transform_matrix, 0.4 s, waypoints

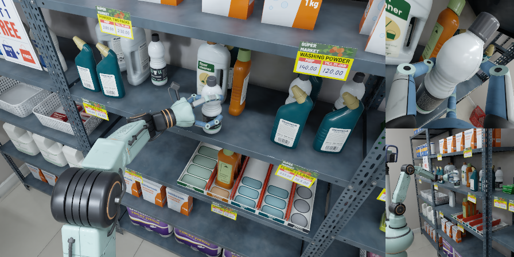R 643 -25 502, 78 -63 1, -63 -77 4, 72, tips 0 -34 147, 37 31 146, -39 31 146. Base. Camera -43 -255 1071, 66 30 -69, 41 -91 0
matrix: 0.020 -0.631 0.776 0.643 0.041 -0.775 -0.631 -0.025 0.999 0.044 0.010 0.502; gripper: 0.072; thumb: 0.000 -0.034 0.147; index: 0.037 0.031 0.146; middle: -0.039 0.031 0.146
base: 0.000 0.000 0.000

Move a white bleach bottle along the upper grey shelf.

matrix: 0.024 -0.629 0.777 0.643 0.042 -0.776 -0.629 -0.024 0.999 0.048 0.008 0.499; gripper: 0.116; thumb: 0.000 -0.065 0.145; index: 0.055 0.041 0.146; middle: -0.055 0.038 0.147
